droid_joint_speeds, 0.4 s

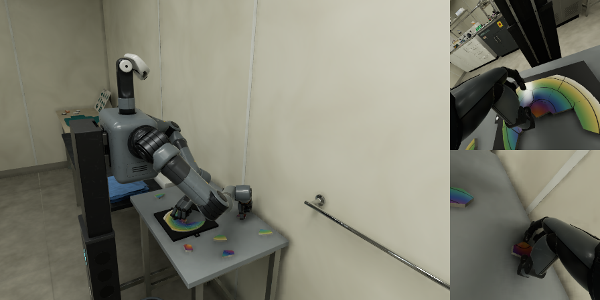R joints 30 42 -59 89 43 -36 11, 574 -111 6, 0 1 -100, 74 67 0, 15, tips 15 24 108, 26 68 109, 6 44 67, -13 41 60. L joints 63 29 -94 109 97 -63 -72, 267 -30 43, -2 11 -99, 93 38 2, 24, tips 17 -18 107, 26 -74 109, 6 -43 74, -13 -40 67. Torso joints 804. Base. Camera -241 -1179 854, 51 79 -34, 85 -53 4

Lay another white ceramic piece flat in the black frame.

[0.00, 0.00, 0.00, -0.01, 0.00, 0.00, 0.00, 0.99, 0.003, 0.006, -0.003, 0.000, -0.008, -0.003, 0.000, 0.003, -0.004, 0.000, 0.002, -0.004, -0.45, 0.23, -0.08, 0.40, -1.53, 0.85, 2.26, 0.75, 0.000, 0.000, 0.000, 0.000, 0.000, 0.000, 0.000, 0.000, 0.000, 0.000, 0.000, 0.000, 0.002, 0.000, 0.000, 0.000]
